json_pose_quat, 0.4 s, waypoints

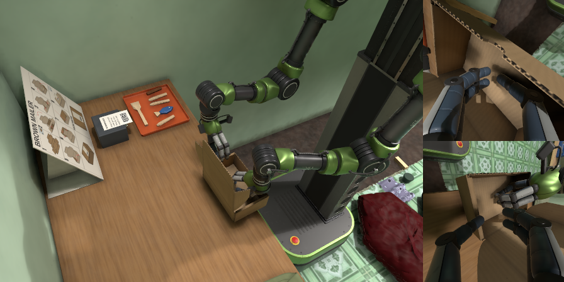R 514 -88 103, -3 65 -76, -3 76 65, 31, tips 0 -25 145, 12 24 146, -12 23 147. L 496 12 25, 26 -53 -81, -36 72 -59, 10, tips 0 14 146, 12 -13 147, -12 -14 147. Base. Camera 915 513 1019, -34 -56 -76, -88 46 5
{"right": {"position": [0.514, -0.088, 0.103], "rotation": [0.009, 0.022, -0.937, -0.349], "gripper": 0.031, "thumb": [0.000, -0.025, 0.145], "index": [0.012, 0.024, 0.146], "middle": [-0.012, 0.023, 0.147]}, "left": {"position": [0.496, 0.012, 0.025], "rotation": [0.071, -0.218, 0.925, -0.303], "gripper": 0.010, "thumb": [0.000, 0.014, 0.146], "index": [0.012, -0.013, 0.147], "middle": [-0.012, -0.014, 0.147]}, "base": [0.000, 0.000, 0.000]}

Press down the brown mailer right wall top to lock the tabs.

{"right": {"position": [0.514, -0.081, 0.096], "rotation": [0.010, 0.022, -0.899, -0.437], "thumb": [0.000, -0.026, 0.145]}, "left": {"position": [0.494, 0.011, 0.016], "rotation": [0.068, -0.219, 0.925, -0.302], "gripper": 0.031, "thumb": [0.000, 0.036, 0.151], "index": [0.012, -0.014, 0.146], "middle": [-0.012, -0.013, 0.147]}}
